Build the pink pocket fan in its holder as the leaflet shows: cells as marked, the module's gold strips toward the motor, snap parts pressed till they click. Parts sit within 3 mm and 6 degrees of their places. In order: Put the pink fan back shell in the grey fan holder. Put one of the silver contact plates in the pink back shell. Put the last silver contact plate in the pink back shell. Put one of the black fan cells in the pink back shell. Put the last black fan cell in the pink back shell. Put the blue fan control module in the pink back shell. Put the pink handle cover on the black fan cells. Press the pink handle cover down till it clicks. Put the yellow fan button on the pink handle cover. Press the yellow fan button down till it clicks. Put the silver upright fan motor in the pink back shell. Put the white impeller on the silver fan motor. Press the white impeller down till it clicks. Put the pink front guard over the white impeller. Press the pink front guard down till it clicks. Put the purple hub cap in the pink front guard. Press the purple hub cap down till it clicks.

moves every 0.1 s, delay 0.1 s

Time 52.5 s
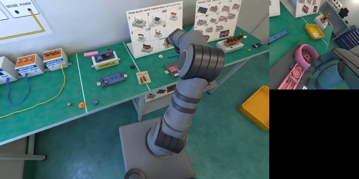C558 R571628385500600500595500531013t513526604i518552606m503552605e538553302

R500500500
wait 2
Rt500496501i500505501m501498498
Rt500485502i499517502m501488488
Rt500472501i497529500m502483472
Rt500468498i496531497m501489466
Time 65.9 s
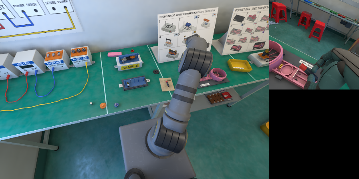C558 R606638364539592509518502402001t515528591i516546592m505538554e550569318

hold
hold
hold
R500500500500498501500
R500501500500497501500
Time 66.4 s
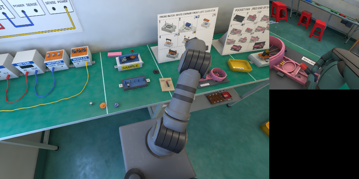C558 R607642364539591509518502402001t516528591i516546592m505538554e551570319

R500502499500495501500
R499503499500493501500
R499504499500493502500
R500505500499494502500
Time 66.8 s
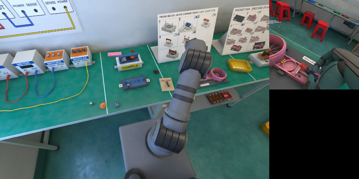C558 R607643363538592511523502403001t516528591i516546592m505538554e550569318

R500507500
R500508500t500505498
R500507500
R500505500
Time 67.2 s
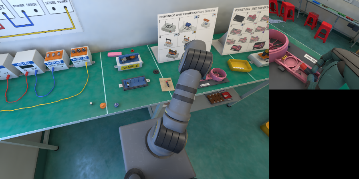C558 R607645363535593512528502404001t516528591i516546592m505538554e550569318

R499503500
R498501500500500501500
R497500499500500503500
R498500499499500506500
